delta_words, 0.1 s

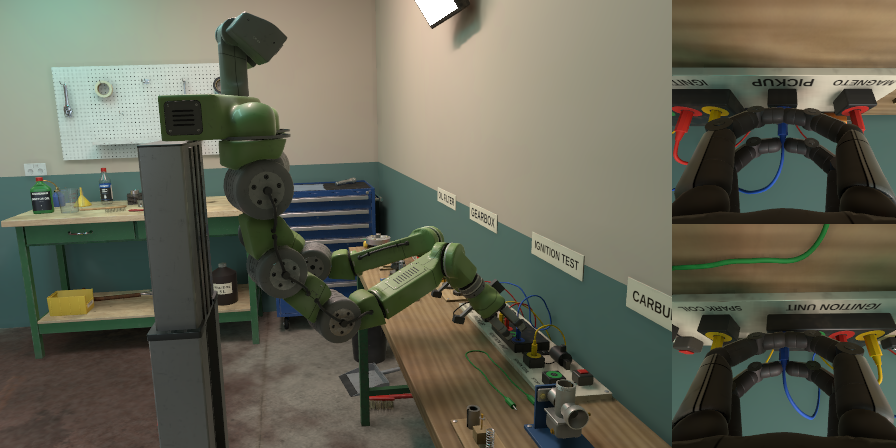R 414 528 1231, 66 75 4, -9 2 100, 0, tips 18 -3 130, 18 5 131, -18 9 131, -18 -10 131. L 397 527 1426, 66 74 7, -8 -3 100, 0, tips 18 4 131, 18 -5 131, -18 -10 130, -18 8 130. Base. Camera 585, -1 20 98, 100 3 0

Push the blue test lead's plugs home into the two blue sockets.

R left 1 down 15 near 2 tipleft 1t500524477i500464462m500464465r500536463 L left 1 down 15 away 1 tipaway 0t500475476i500536461m500535465r500465464 B500500500
